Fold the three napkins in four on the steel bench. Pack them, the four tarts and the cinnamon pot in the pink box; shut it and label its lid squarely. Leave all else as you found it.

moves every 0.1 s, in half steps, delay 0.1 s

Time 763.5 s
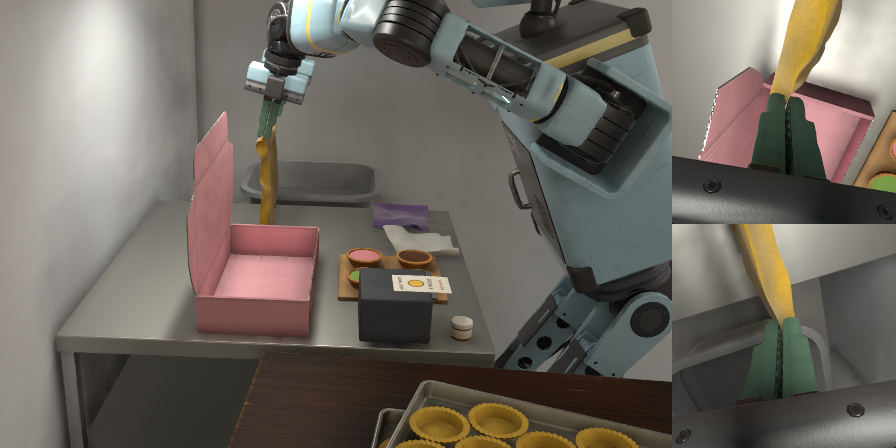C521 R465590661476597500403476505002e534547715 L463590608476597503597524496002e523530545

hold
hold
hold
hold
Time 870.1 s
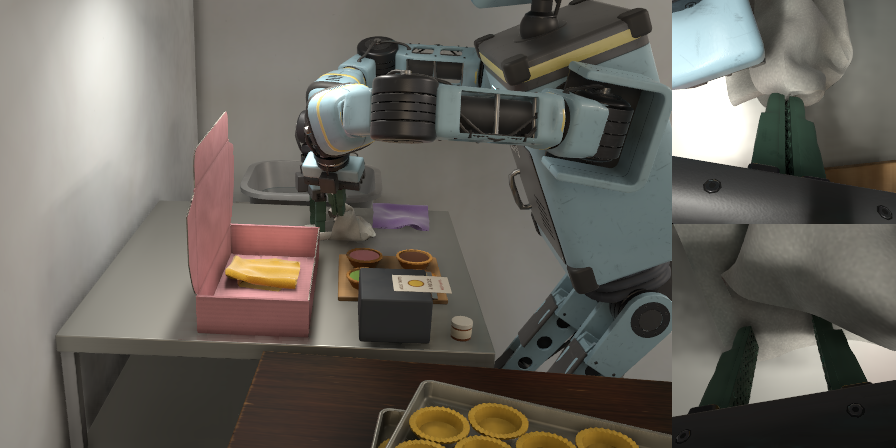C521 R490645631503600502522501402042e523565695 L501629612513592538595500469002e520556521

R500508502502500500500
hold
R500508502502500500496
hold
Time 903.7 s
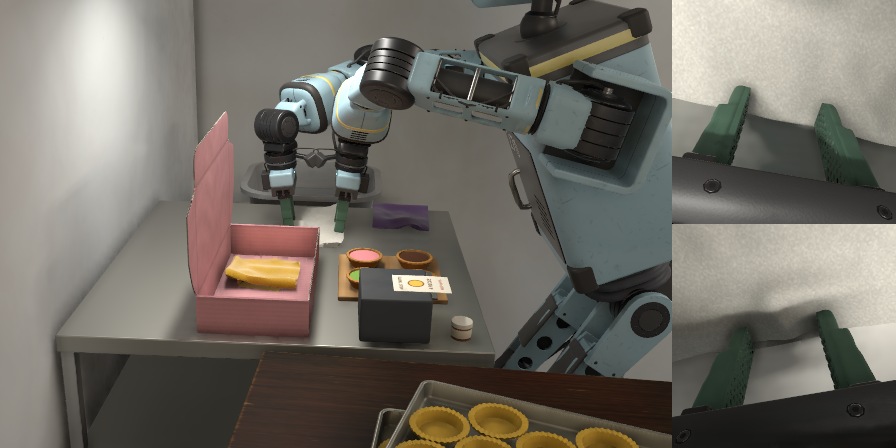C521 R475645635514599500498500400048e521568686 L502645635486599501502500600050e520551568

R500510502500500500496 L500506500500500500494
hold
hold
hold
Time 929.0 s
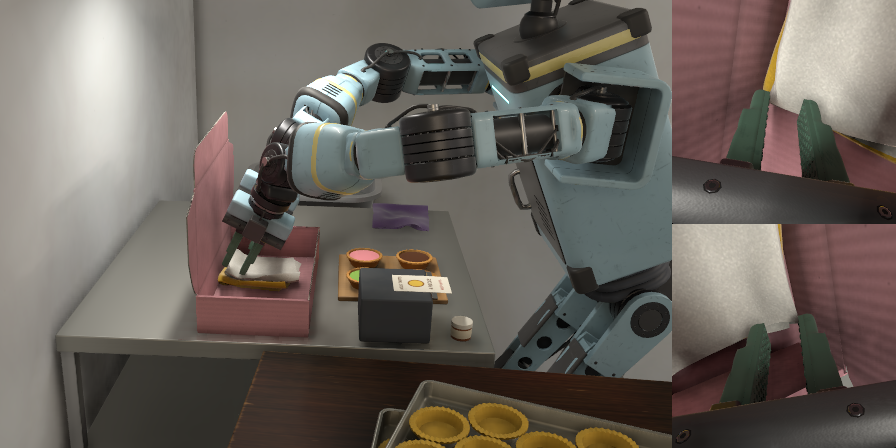C521 R455636585456589490410457504023e522564649 L453636558457589513590544496023e529564499

R504478499499500496500 L504476501501500496500
R506474499499500496500 L504476499501500494500
R506472499499500494500 L506474499499500494500
R510472500499500494500 L510472502499500494500
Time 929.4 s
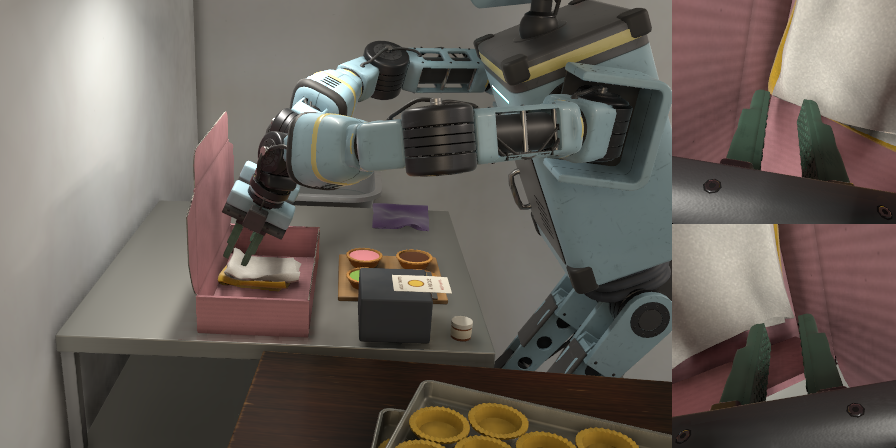C521 R455632585459591490409459504023e522562650 L454632558460591513591540495023e530561499

R514472503500500492500 L514470503500500492500
R521468505500500490500 L521466505500500492500
R527464508500500490500 L529464506500500490500
R531462507500500490500 L533462509500500490500e507472495
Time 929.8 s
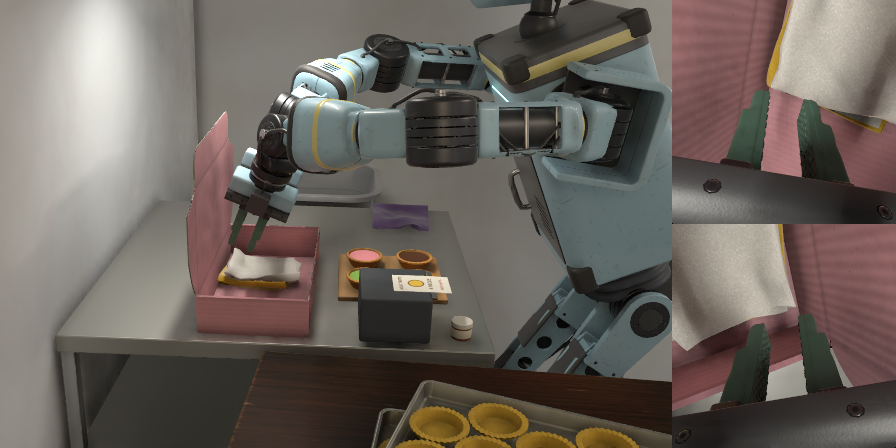C521 R459624585465593490406466504023e522557653 L458624559466593512594535495023e531557498

R533462509500500490500 L533464509498500489500
R533466507500500490500 L531468509498500489500
R529470508500500492500e502472519 L529472508500500490500
R523478505500500492500e502478511 L525476506500500492500
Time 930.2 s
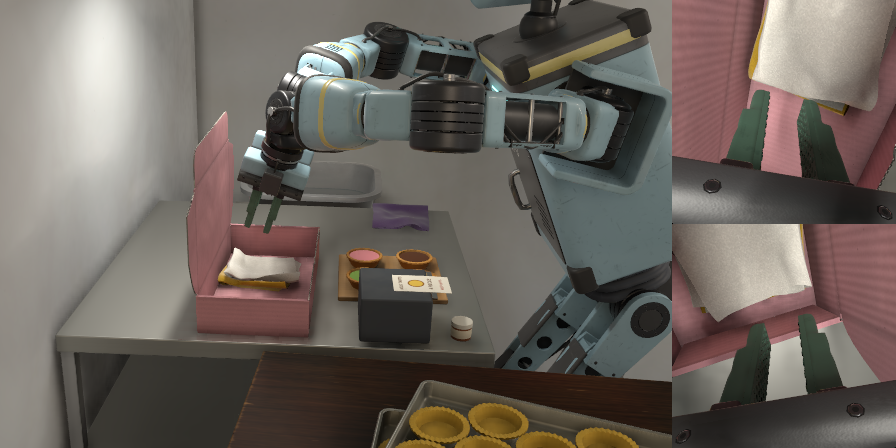C521 R465617587471595490404472505023e522553657 L464618560472595512596528495023e532553498

R518484504 L518482504
R510494502 L510492502
R502494500 L502496500500500498500
hold
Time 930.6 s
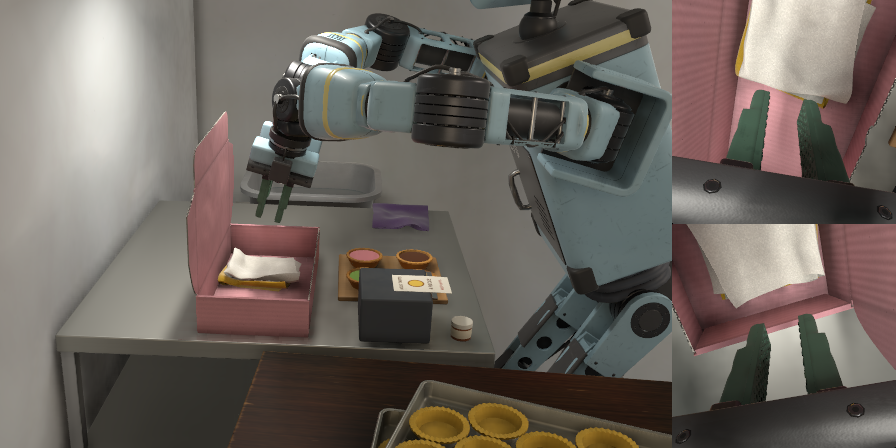C521 R469614588475596490403475505023e522549659 L468614561476596511597525495023e532551497

hold
R506500510498500498500 L506500511
R512500521499500496500 L513500525500500498500
R515498532 L519498537501500496500
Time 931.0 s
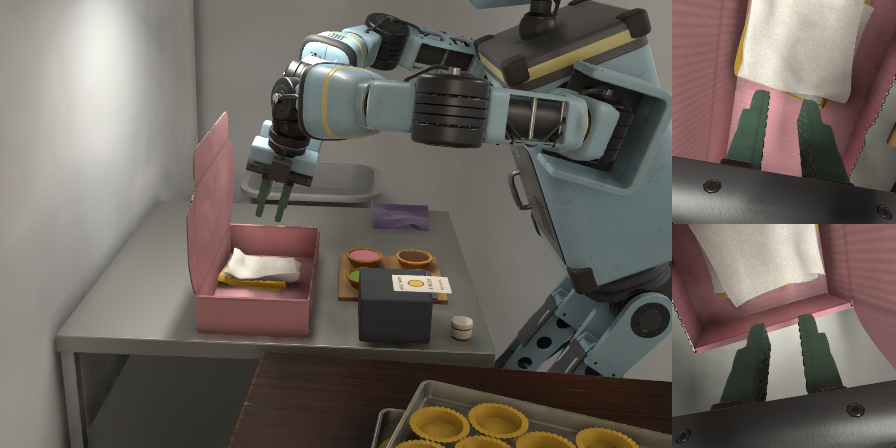C521 R470614588475596489403476505023e522549660 L468614562477597512597524495023e532551497

R520500537499500496503 L521498544501500496503
R525500544499500494500 L524498548501500496500e487490524
R527500547499500494500 L527498553501502494504e486488526
R528498551499500494500e504484556 L529496555501502494500e482492533
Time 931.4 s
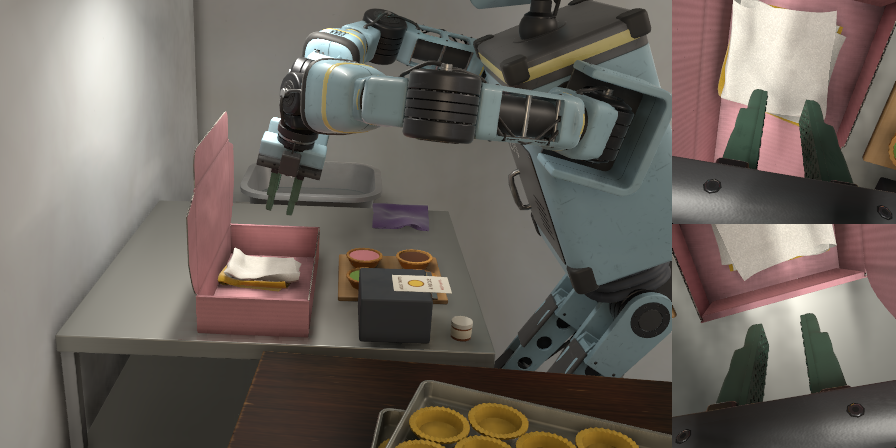C521 R474613596479597489402479505026e522547670 L473613571479597512598521496026e530550502

R531500554499500494500 L532500558502500492500e482492533
R533496554499500494500 L532496560501500494500e482492537
R535502555499500494503 L534500561501500494500e482498537
R533498554499500494500 L534496561501500494500e484496535
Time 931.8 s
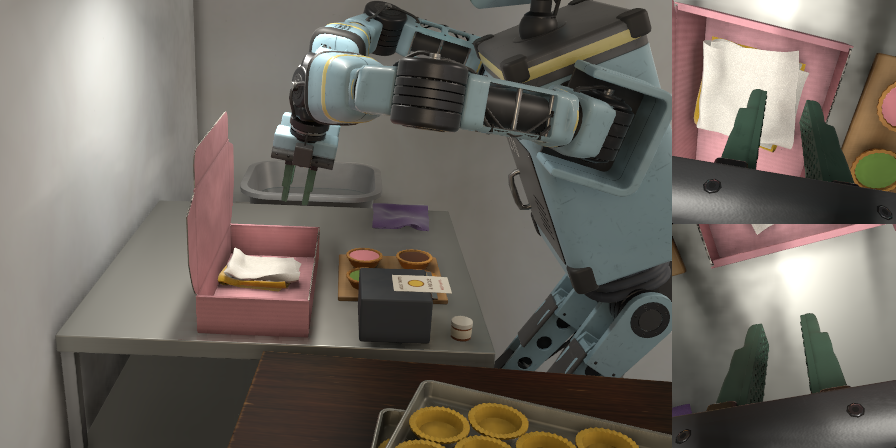C521 R481613608483598488402483505026e523544682 L480613583484598513599516495027e526548509

R534498552499498494500 L535498557502500492503e486492536
R534502550500498492500 L534502552
R532500548499500494500 L532498552501500494500
R533504546499500494500 L534502549501502494500
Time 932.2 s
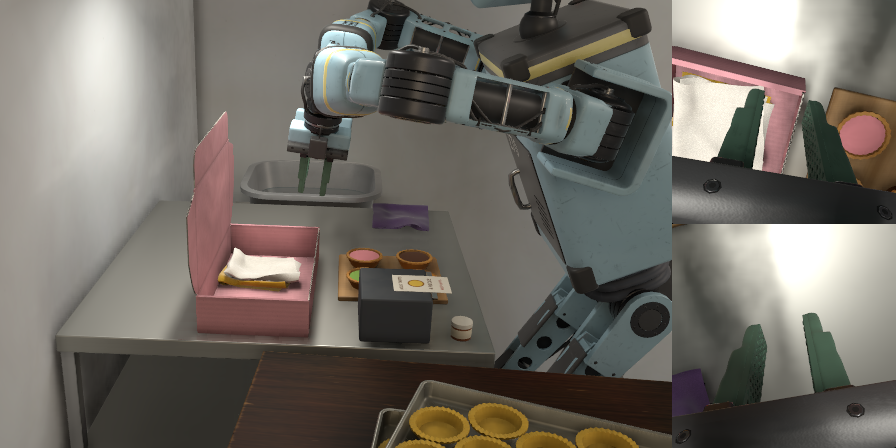C521 R490613620488598487401488505029e527543698 L488613597489598514599512495030e522547519

R533506546501500494503 L535506547501500494500
R535510547501500494500 L534512549499500494500
R538516549499500494500e520504547 L538516551499500494503
R540522552499500494500e522506548 L540520552499500494500
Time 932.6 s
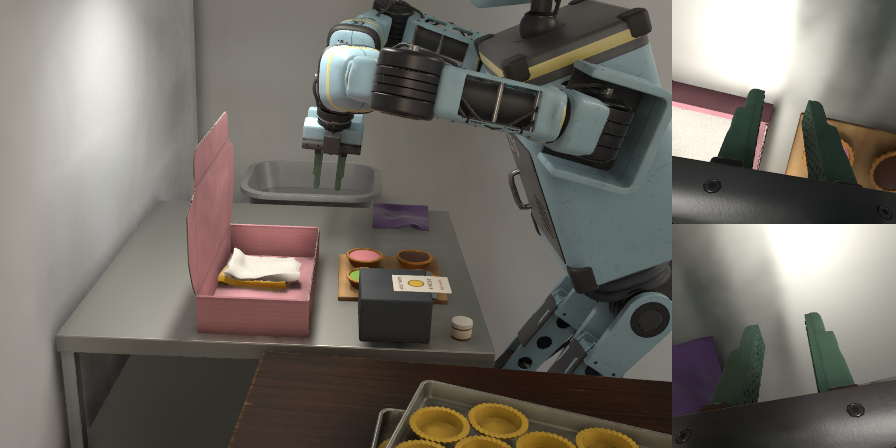C521 R497615630492599487400492505032e531544708 L496614608494599514600507495030e519548527

R540524552499500494500e524508548 L540524550501500494500
R542526550499500494500 L542528550501500494500
R542528550501500494500 L542530550499500494500e491508549
R543530548501500494500 L541530548
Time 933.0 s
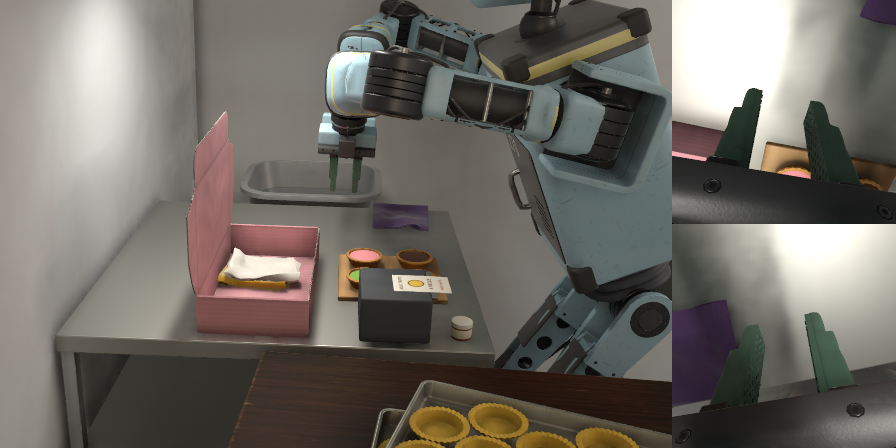C521 R505619640496599486400496505032e536545717 L504619617497599514600503495033e518550534

R541532548499500494503 L541530546499500496500
R539532545499500494500 L540532544501500494500
R538532543501500494500 L536532543501500494503
R535530538501500494500e526514532 L533530538501500496500
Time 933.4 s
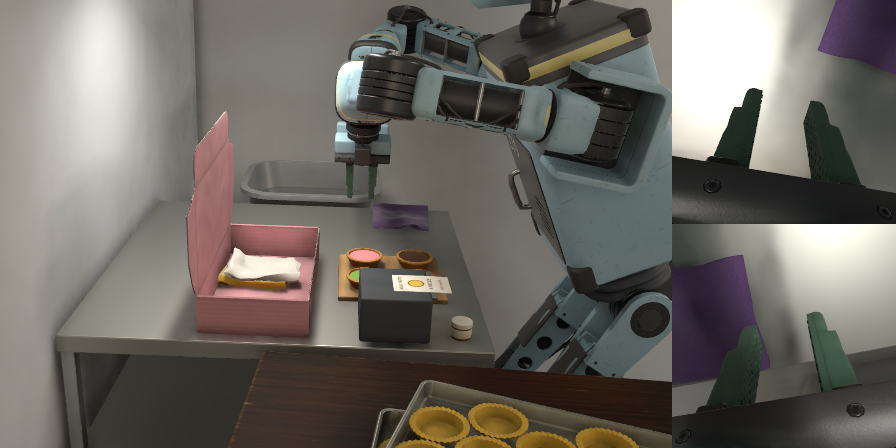C521 R514626650500599486400500505035e542550726 L513626627501599514600499495033e516553544

R531528536e525510528 L532526534499500496500e500514539
R526524530501500496500 L528524529499500496500e501510533
R523520526 L523518526
R518520520501500496500 L518520518500500498500
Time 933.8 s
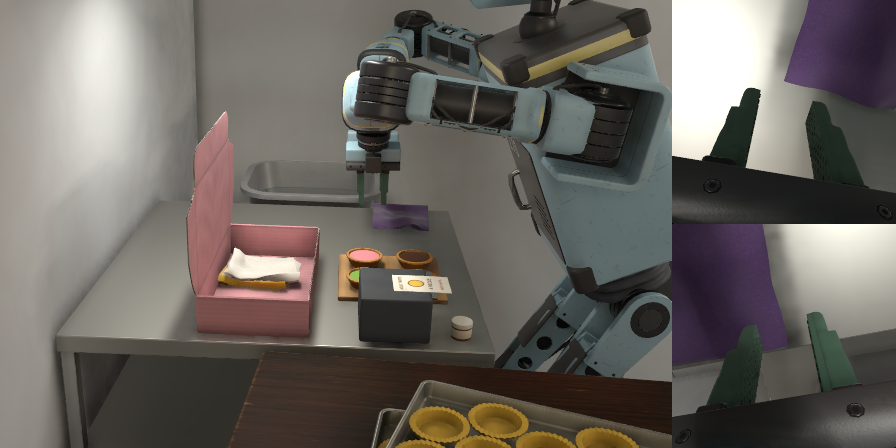C521 R522632658503599486400504505035e548553734 L521632636505599513600496495036e516557554

R512510513 L512512513
R507506508 L507506506500500498500
L502502502
hold
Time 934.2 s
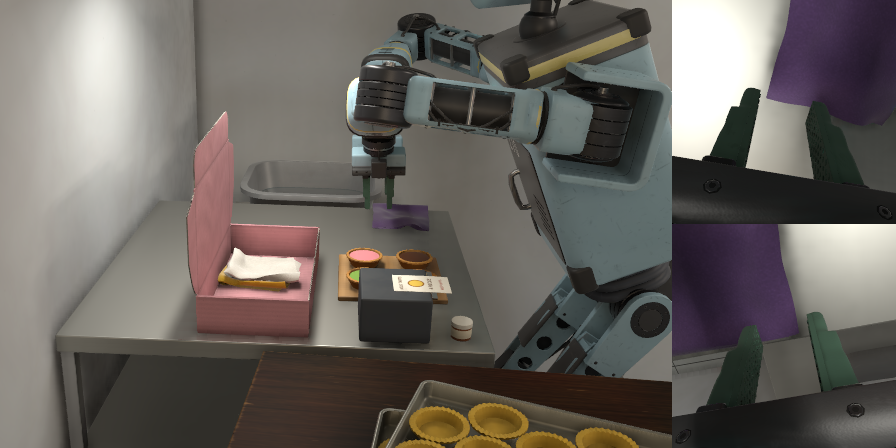C521 R524635661504599487400505505035e550554735 L523634638506599514600495495036e516559556

L500500500
R500500500500500500503
R500504498498500500500 L502504502502500500500
R500510498496500499500 L501510506504500501503
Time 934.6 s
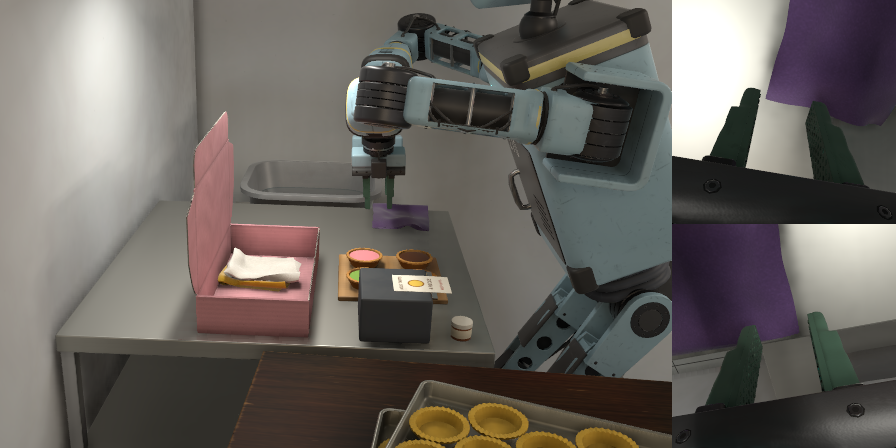C521 R524635661504599486400505505038e550554735 L523634638506599514600495495036e516559556

R500514498496500499500 L500516508504500499500
R500516498496500501500 L500518510504500499500
R501520496496502501500 L502520509504500499500
R503520497496502499500 L502520509
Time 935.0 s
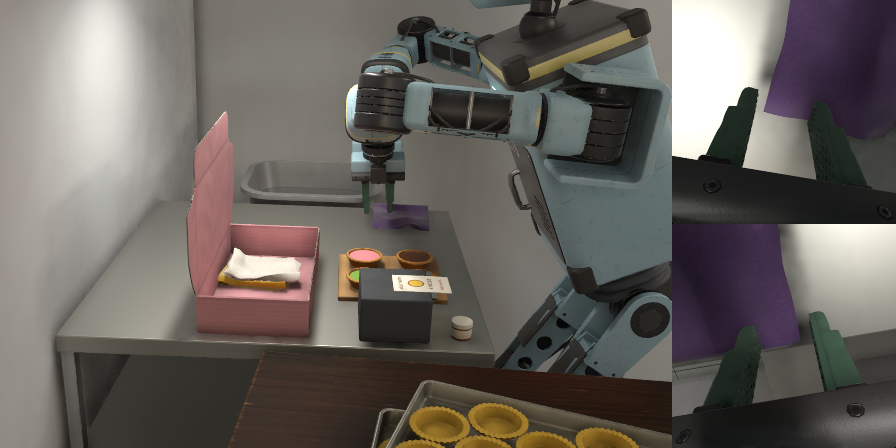C521 R524639660504598483400505505038e550557736 L524638640507598517600494495039e516562556

R500518498496500499503 L501520506502500500500
R500516500 L501518504502500498500
R500516500 L500516502
R500516498 L498516500
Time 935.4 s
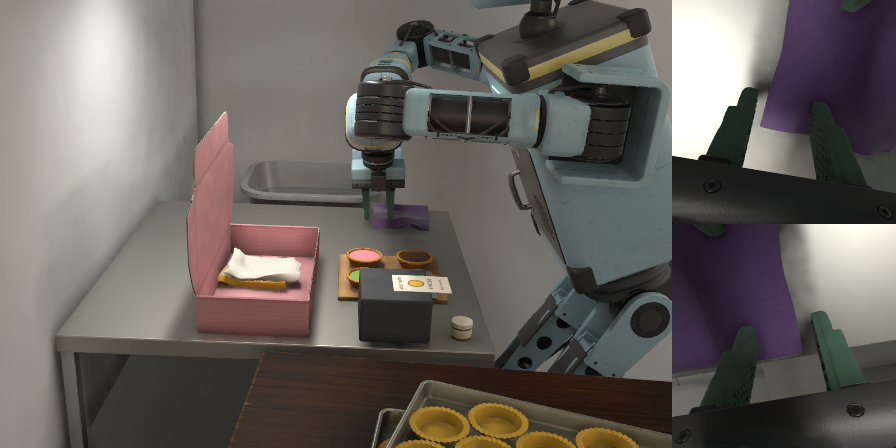C521 R525642660505598481400506505041e550559736 L524642641507598518600494495039e516565557

R500516500 L500516500
R500514500 L500514500
R500512502 L500512500
R500510500 L500510500
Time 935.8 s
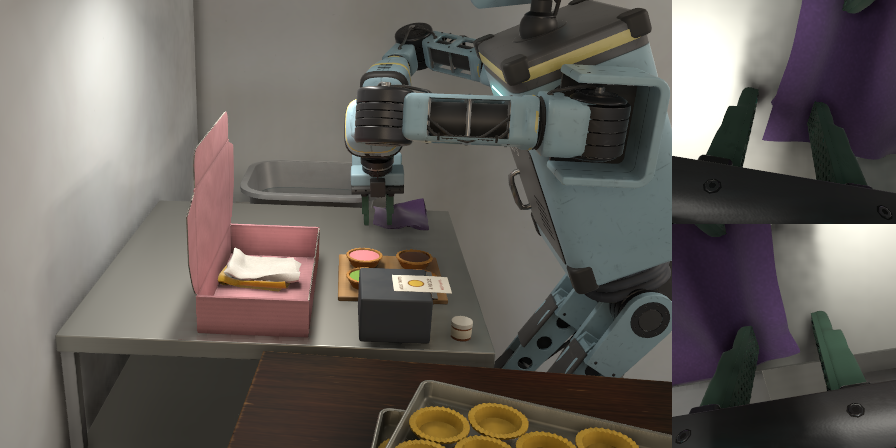C521 R525645660505598481400506505041e549561736 L524645641507598519600494495039e516567557

R500510502 L500510500500500500500
R500510502500500500497
hold
R502510502500500498495 L502510500500500498496
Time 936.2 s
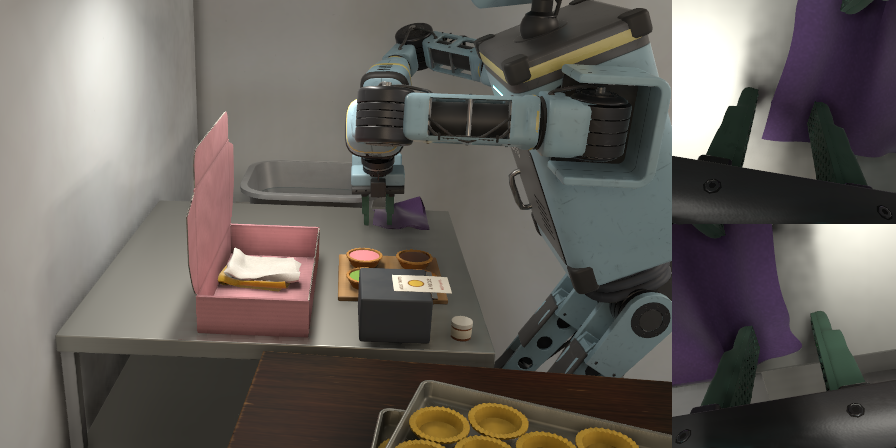C521 R524645660504598481400505505039e549561736 L524645641506598519600494495039e516567557

R504508501
R506508501500500498496e498498498 L504510501500500498496e500498502
R508508502e498498498 L506510499
R508510502498500498497 L508510500498500498497
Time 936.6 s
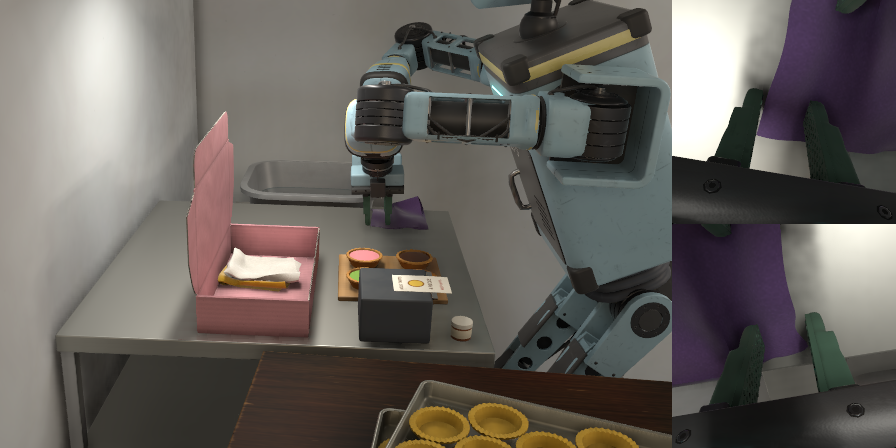C521 R525645660505598481400506505032e549560735 L524645641507598519600494495032e516566557

R508510502 L508510500
R508510502500500498495 L506510499498500498496
R510510502501500496500 L508510500
R508510502501500496497 L508510500500500498497
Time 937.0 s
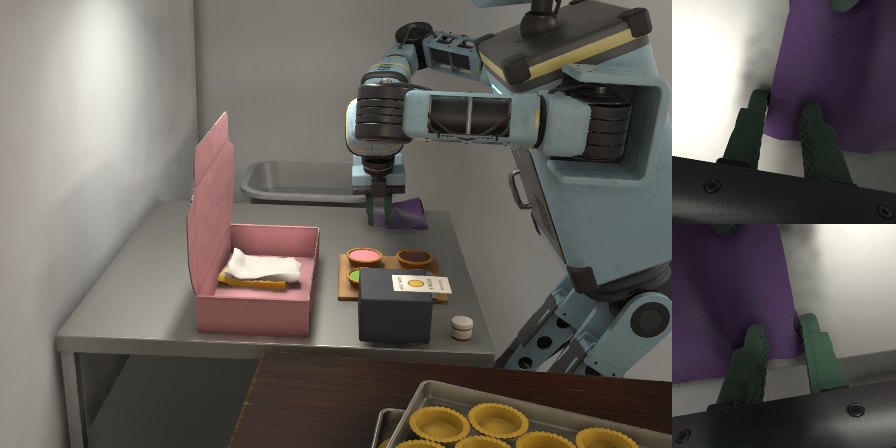C521 R526645660506598481400507505026e550560736 L524645641508598519600493496026e516566557

hold
R508510502501500496495 L506510499498500498497
R510510500
R508510502501500496496 L504510499498502498497
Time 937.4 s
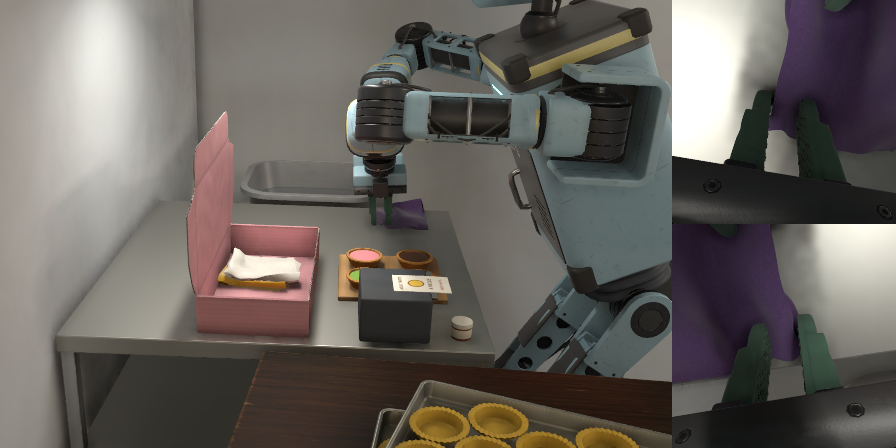C521 R526645660507598481400508505021e549560736 L525645641509598519600492496020e516566557

R510510502 L507510497
R508510502499500496496 L505510497498500498497
L507510497
R508508502501500496497 L504510499498500498497
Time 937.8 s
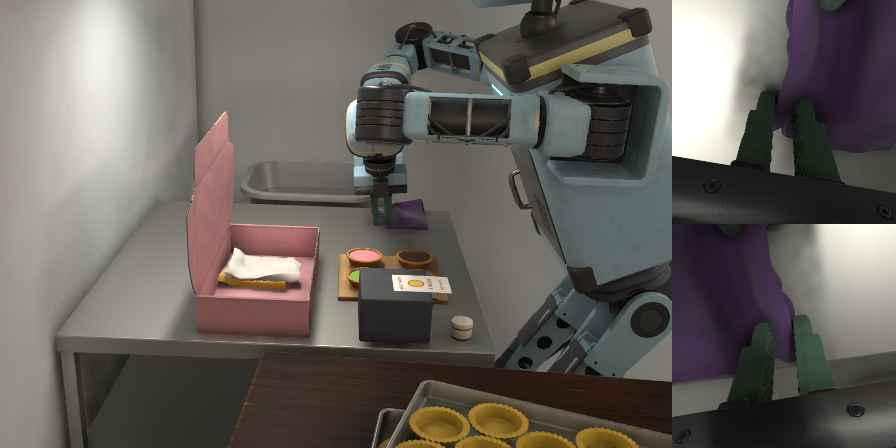C521 R527645660508598480401509505016e550560736 L526645641510598519599490495015e516567557

hold
R508508502501500496496 L502510498500500498497
L504508499
R506508501500500498497 L505508497
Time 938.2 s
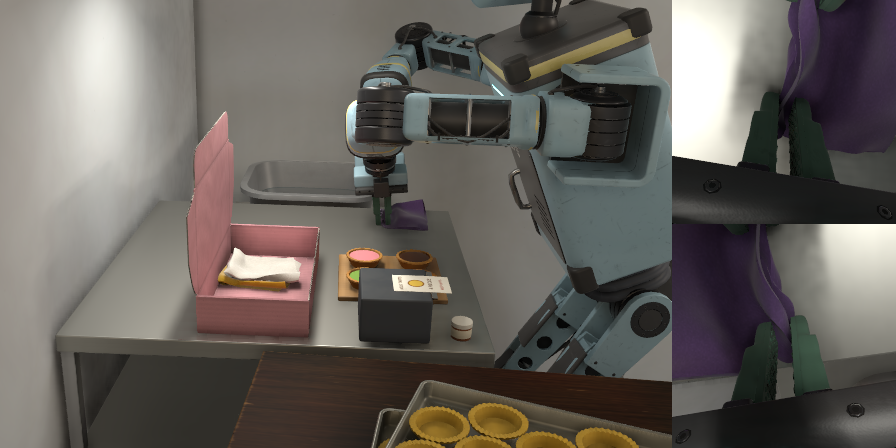C521 R528645660509598481401510505012e549560736 L527645641512597519599489495010e516567557

hold
R506508501500500498495 L505508497498500498495
R508508502500500498495 L507508497498500498495
R506508501 L507508497
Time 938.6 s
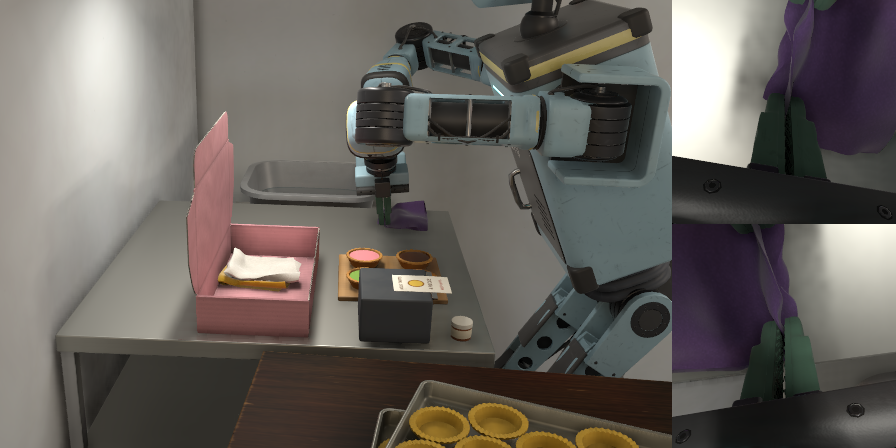C521 R528644659510598481401511505004e550560736 L528644641513597519599488495002e516567557

R505506503
L502506498
R503502503 L500502498
R502496502 L500496498
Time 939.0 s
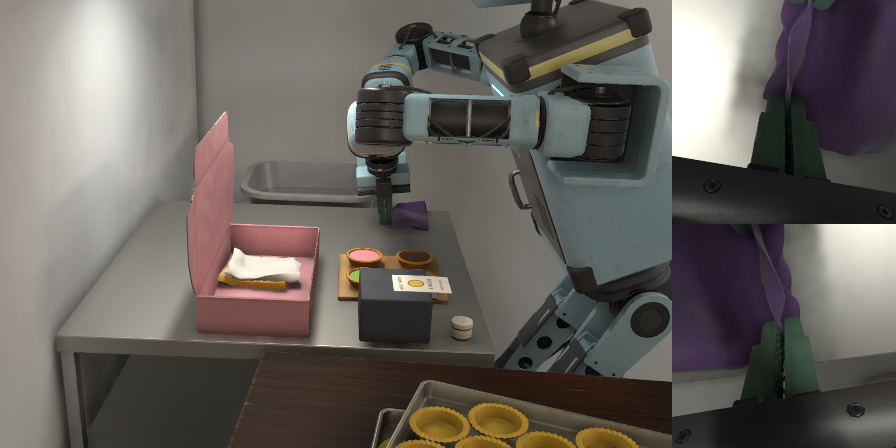C521 R529644660510598481401511505004e550560736 L528644641512597519599488495002e516567557

R502488502 L500490498
R500482500 L500482498
R500480500 L500480498
R500482500 L500480500
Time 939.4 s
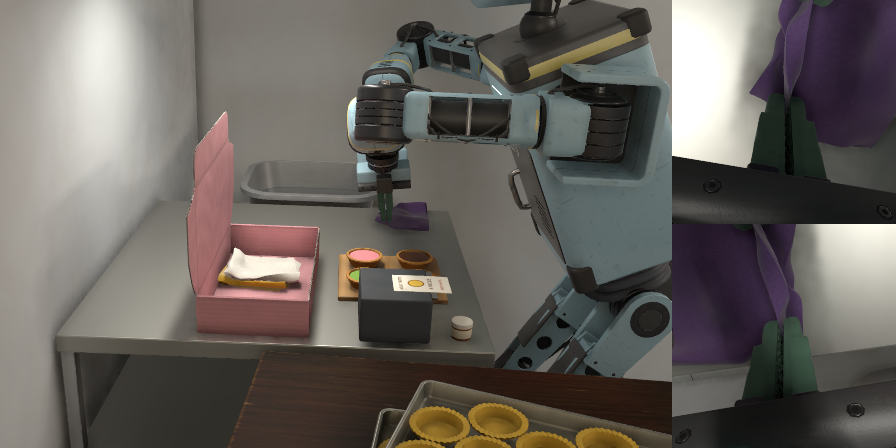C521 R529641660510598481401511505003e551559736 L528641641512597519599488495002e516566556

R500484500 L500484500
R500488500 L500488500
R500494500
hold
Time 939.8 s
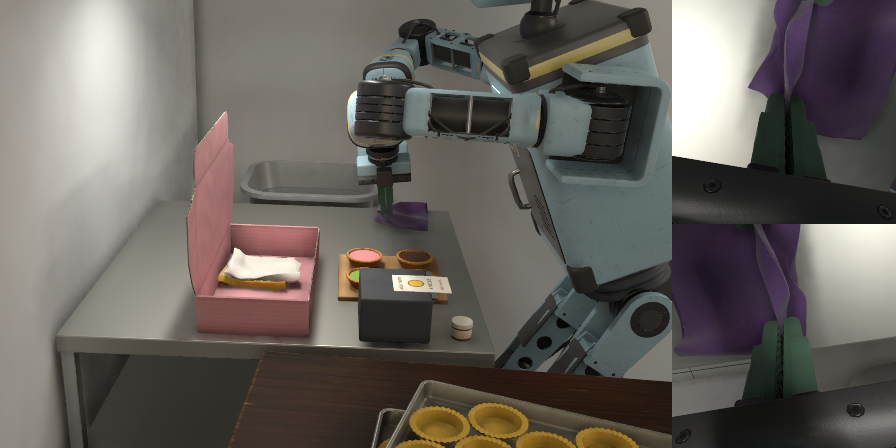C521 R529638660510598481401511505003e551558737 L528638641513597519599488495002e516564556

hold
R500502500 L502502500500500502500
R502506500 L502506500
R502508500498500502500 L502508502502500502500
R502510500497500503500 L502510502503500505500
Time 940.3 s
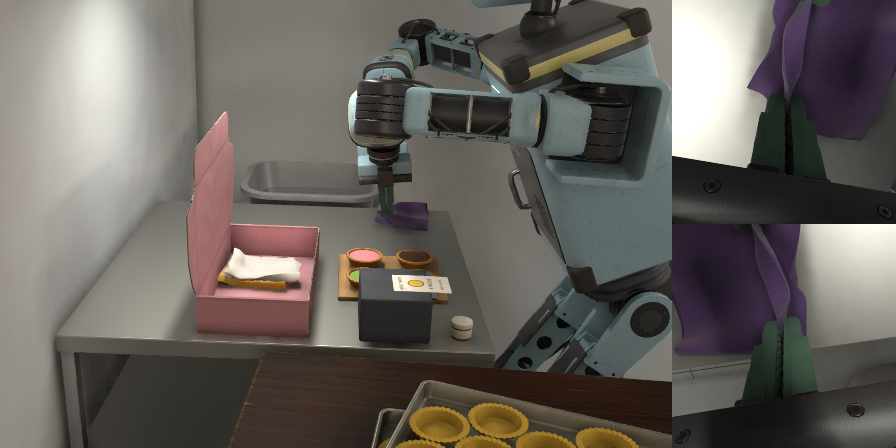C521 R529639660510598481401511505003e551558737 L528639641512598519599489495002e516564556

R502510498 L503510503
R502510498500500502500e500498502 L504510501501500504500
R500510500497500503500e502500500 L502512500503500505500
R500510500 L502512502503500505500
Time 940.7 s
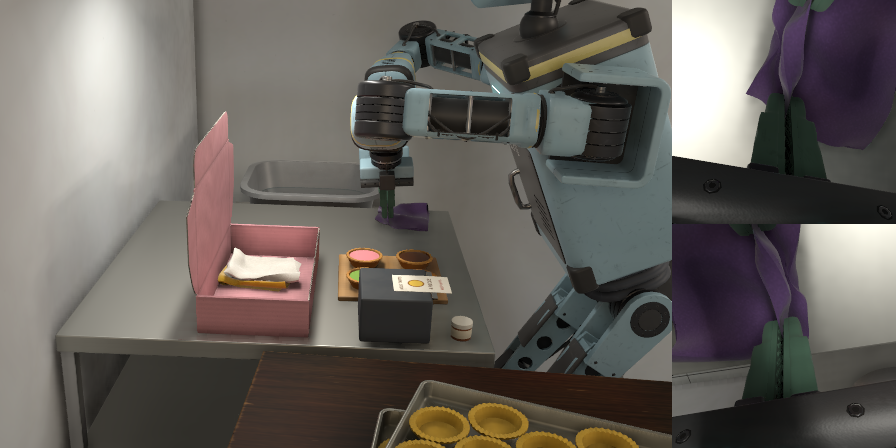C521 R530641660508598480401510505003e552559737 L529641642509598520600492495002e516564556

R502510500 L502510502501500504500
R502510500500502502500 L503508503501500504500
R500506500 L502506502
R500504500498500502500 L502506500502500502500
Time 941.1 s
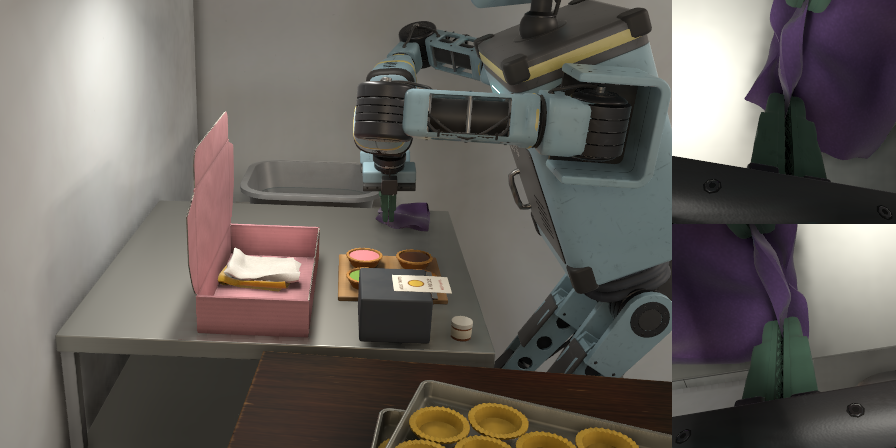C521 R530643660507597478400508505003e552560738 L529643642505597522600496495002e516565557

R500504498 L500504500
hold
hold
hold
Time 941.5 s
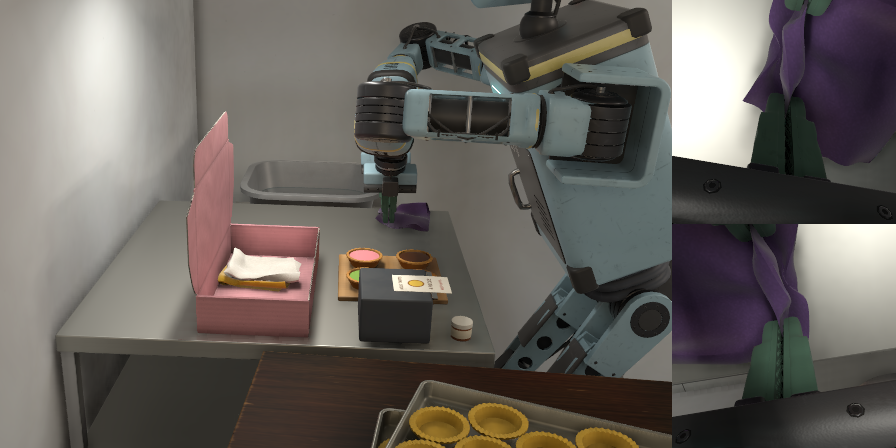C521 R530643659506597477400507505003e553560738 L530643642504597523600497495002e516565557

hold
R500496502 L500494500498500500500
R500490502498500502500 L500488500
R500486500496500501500 L500484500496500499500e501482506
R500486498494500501500 L500482500496500501500
R498484500 L500482500496500501500
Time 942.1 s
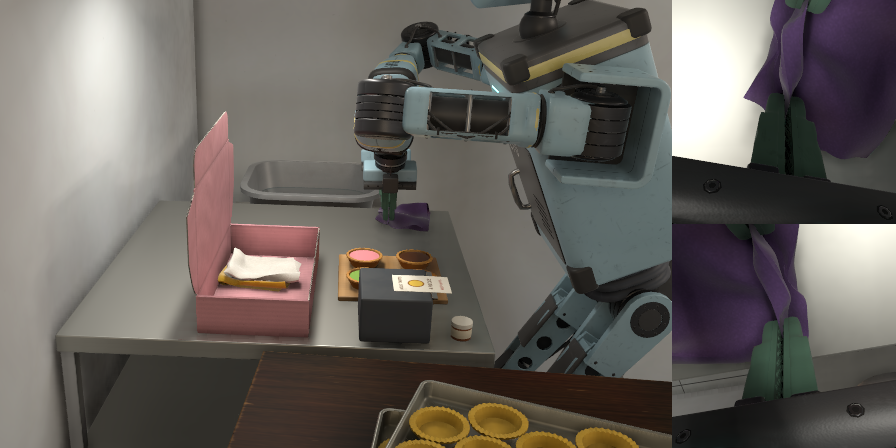C521 R530641659505597475400507505003e555560740 L529641642505598520600496495002e516562558

R498484500496500499500 L500482500494500501500
R498488500494500499500 L498486502494500501500
R498492502494500501500 L498490502494500499507
R500496502496500501500 L496494501494500499500
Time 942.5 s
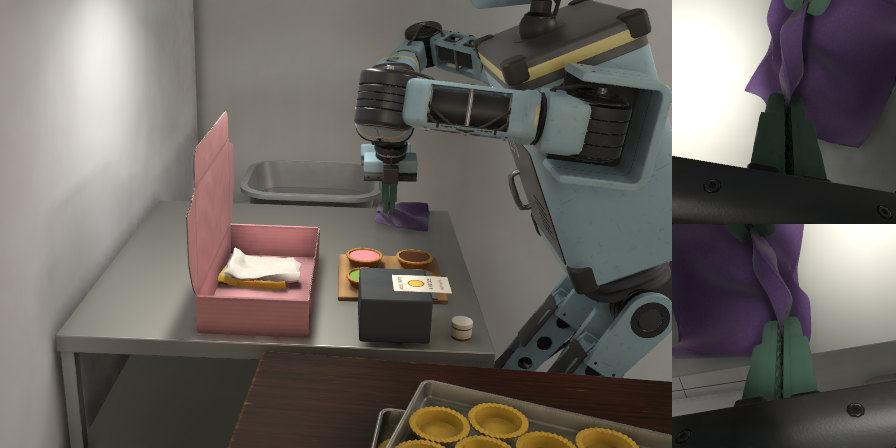C521 R529638659505596472400507505003e557560741 L529638642504599516600497495003e517560560

R500498500496502499500 L494496501494500499511
R498498500496502499500 L494498501494502499500
L491498502494502501509
R500500500498500502500 L489498502492500500500
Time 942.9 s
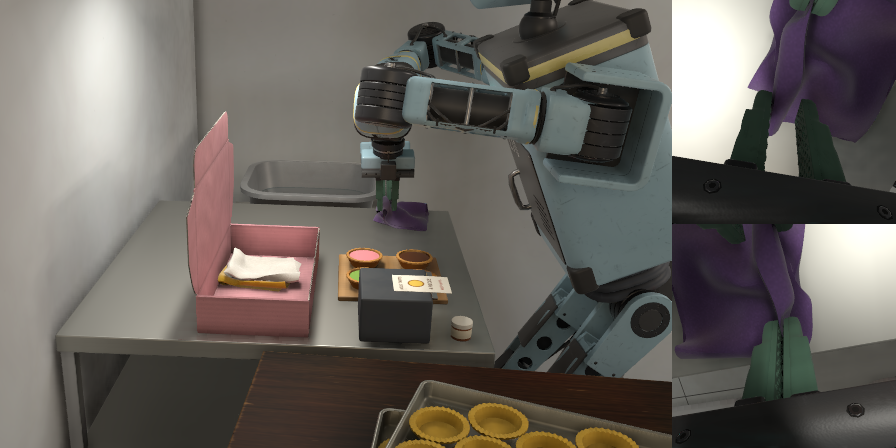C521 R529638659505595469400507505003e558560742 L528637642505599513600496495019e517560561

R500500500496500501500 L487498501492500498510
L487498501494500499500
R498500500498500500500 L489500502496500499509
R498500500498500500500 L492500500496500499500
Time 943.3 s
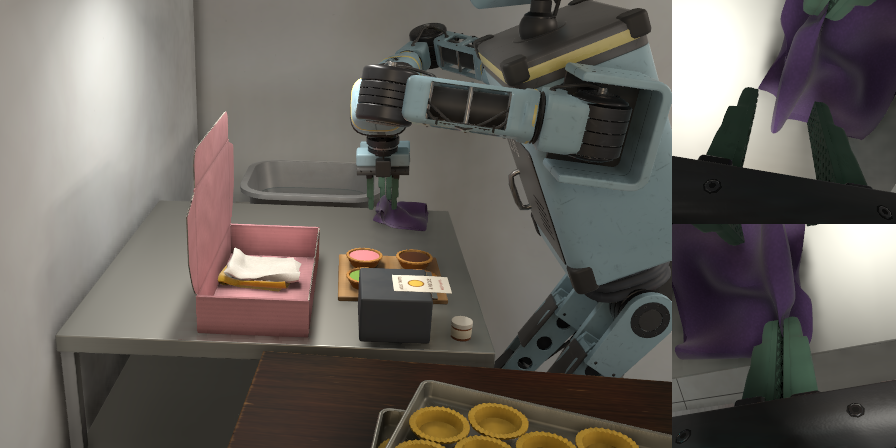C521 R529638660504594467400507505003e559561743 L526636643505600507600495495039e518560564

L494500501
L496500501
hold
hold
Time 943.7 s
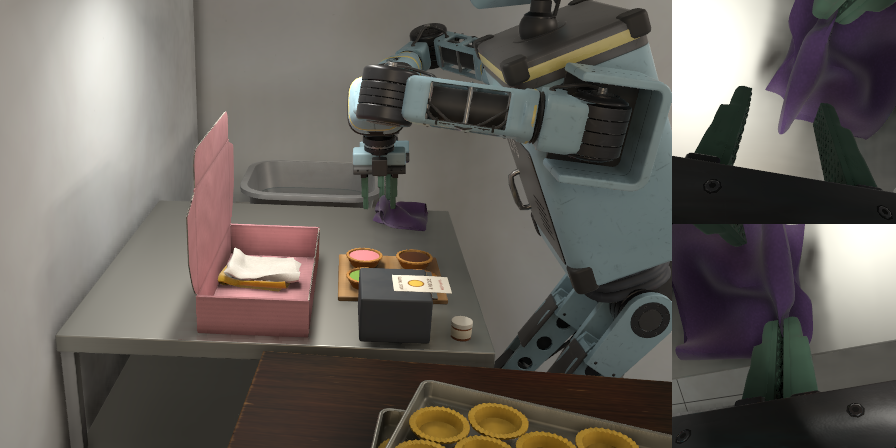C521 R529637660505594466400507505003e560561743 L524636643506600505600494495048e518560565

L500504502
L500508502
L500510502
L499512504498500500497
L499514504
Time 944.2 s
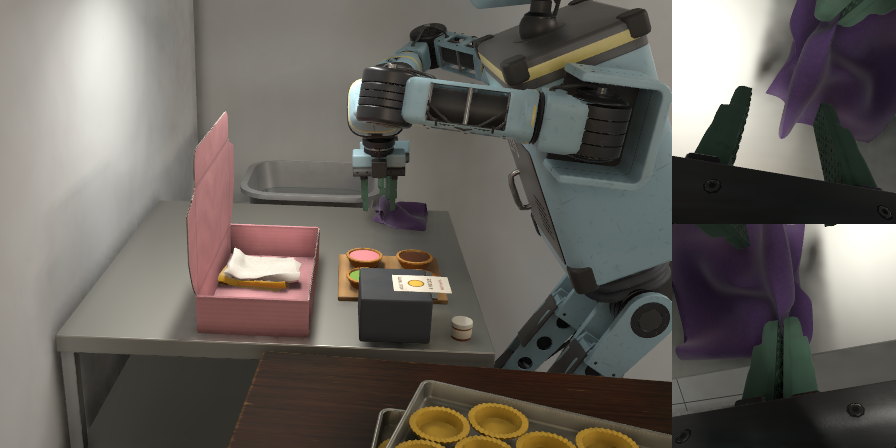C521 R529638660505594466400507505003e560561743 L524638643506600506600494495048e518561566

L501516504
L500516502
L500514502
L500514500
